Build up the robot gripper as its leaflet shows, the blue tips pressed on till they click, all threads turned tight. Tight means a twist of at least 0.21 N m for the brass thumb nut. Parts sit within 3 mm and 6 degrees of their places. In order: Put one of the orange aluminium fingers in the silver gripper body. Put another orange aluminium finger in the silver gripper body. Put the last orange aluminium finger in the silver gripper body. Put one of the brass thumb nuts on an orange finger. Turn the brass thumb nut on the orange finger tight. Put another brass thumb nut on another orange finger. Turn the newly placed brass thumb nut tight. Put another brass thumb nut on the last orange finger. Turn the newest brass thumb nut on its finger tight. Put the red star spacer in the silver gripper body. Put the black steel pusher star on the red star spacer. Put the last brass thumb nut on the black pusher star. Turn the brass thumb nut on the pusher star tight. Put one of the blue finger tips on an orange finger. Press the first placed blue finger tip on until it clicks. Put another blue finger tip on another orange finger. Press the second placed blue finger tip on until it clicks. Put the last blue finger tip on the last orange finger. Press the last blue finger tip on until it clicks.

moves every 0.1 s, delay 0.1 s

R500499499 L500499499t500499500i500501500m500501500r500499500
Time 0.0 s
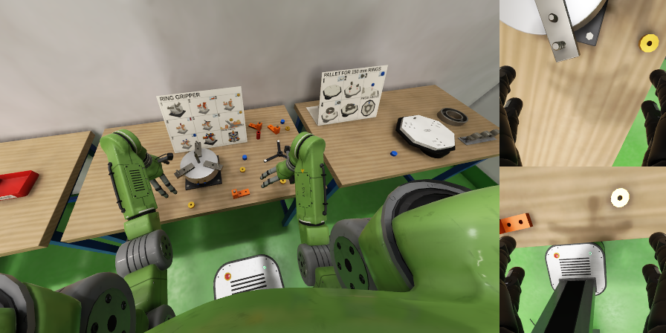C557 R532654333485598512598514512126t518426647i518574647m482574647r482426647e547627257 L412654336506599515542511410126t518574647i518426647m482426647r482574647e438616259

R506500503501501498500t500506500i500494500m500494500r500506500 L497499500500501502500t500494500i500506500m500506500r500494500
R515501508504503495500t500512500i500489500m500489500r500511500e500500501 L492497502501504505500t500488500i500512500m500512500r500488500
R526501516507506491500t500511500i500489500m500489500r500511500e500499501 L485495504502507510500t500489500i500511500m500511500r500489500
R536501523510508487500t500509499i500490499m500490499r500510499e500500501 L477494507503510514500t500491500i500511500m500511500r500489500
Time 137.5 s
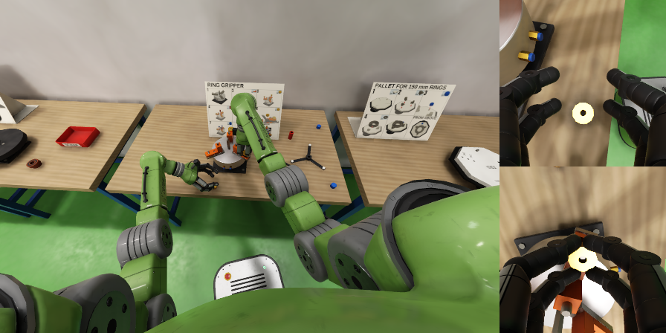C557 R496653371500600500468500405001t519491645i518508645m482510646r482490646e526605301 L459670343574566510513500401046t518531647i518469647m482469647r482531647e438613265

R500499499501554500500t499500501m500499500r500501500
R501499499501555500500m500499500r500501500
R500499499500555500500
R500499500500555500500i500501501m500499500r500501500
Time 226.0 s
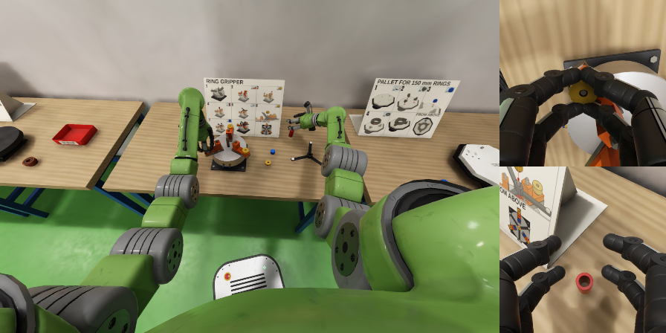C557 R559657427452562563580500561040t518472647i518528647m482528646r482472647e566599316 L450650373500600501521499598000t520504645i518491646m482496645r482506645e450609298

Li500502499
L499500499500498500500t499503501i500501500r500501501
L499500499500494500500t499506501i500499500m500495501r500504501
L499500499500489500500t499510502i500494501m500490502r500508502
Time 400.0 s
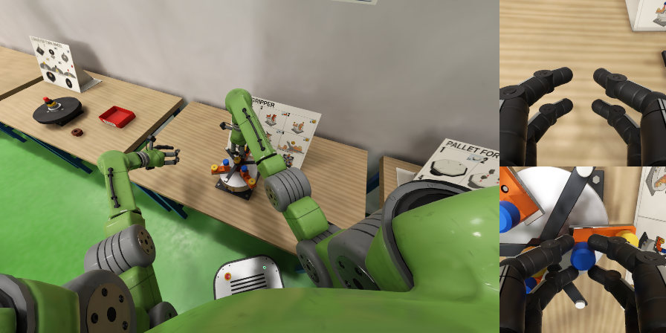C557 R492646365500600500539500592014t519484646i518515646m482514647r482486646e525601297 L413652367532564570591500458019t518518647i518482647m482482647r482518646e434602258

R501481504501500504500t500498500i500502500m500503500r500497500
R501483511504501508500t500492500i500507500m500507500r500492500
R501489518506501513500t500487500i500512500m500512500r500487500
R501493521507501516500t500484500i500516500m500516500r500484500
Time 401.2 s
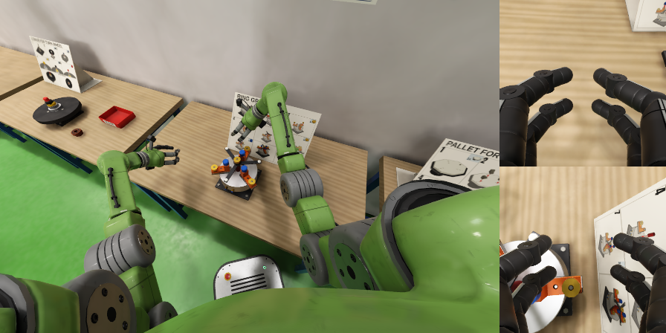C557 R490635386451584522542501591059t519462647i518538647m482538647r482463647e537607301 L413652367532564570591500458019t518518647i518482647m482482647r482518646e434602258

R500495519508501514500
R500496515506501511500
R500498510504501509500
R500499505
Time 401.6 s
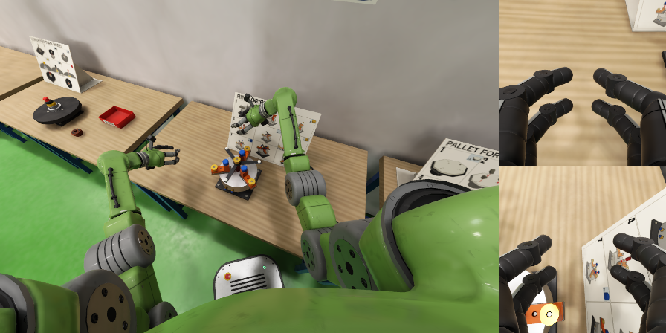C557 R489632396433568531543501590059t519462647i518538647m482538647r482463647e540611303 L413652367532564570591500458019t518518647i518482647m482482647r482518646e434602258

hold
R500499498
hold
hold
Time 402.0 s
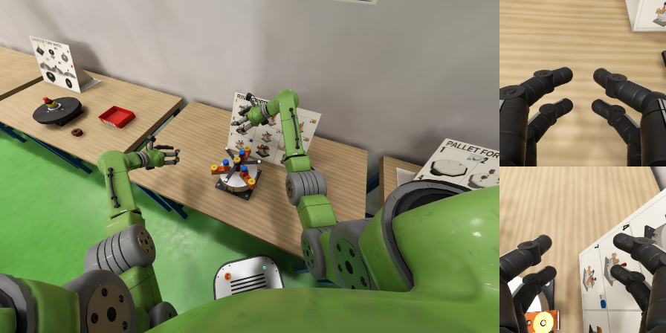C557 R489632398431564533543501590059t519462647i518538647m482538647r482463647e541611303 L413652367532564570591500458019t518518647i518482647m482482647r482518646e434602258

hold
hold
hold
hold
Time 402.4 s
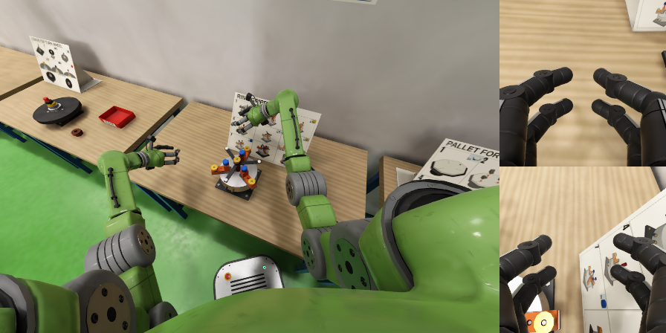C557 R489632398431564533544501590059t519462647i518538647m482538647r482463647e541611303 L413652367532564570591500458019t518518647i518482647m482482647r482518646e434602258

hold
hold
hold
hold
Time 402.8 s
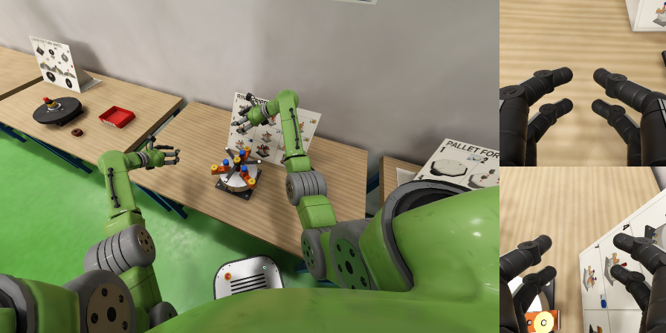C557 R489632398431564533544501590059t519462647i518538647m482538647r482463647e541611303 L413652367532564570591500458019t518518647i518482647m482482647r482518646e434602258

done
